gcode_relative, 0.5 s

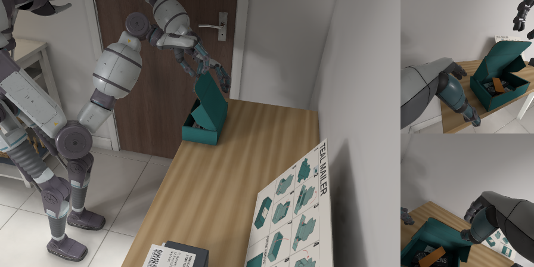R 664 124 1063, 48 -1 -88, 88 -1 48, 30, tips 21 32 153, 29 83 154, 6 83 154. L 667 315 881, 13 -63 -76, -96 13 -27, 119, tips 22 13 152, 30 -130 153, 5 -130 155. Base. Camera 938 -922 1593, -19 77 -60, 97 25 2

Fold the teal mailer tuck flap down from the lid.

T1 G91 G1 X0.7 Y0.1 Z-0.1 A0.0 B0.0 C0.0 S30.2
T2 G91 G1 X17.6 Y-6.4 Z-9.3 A-9.3 B9.8 C3.4 S119.0
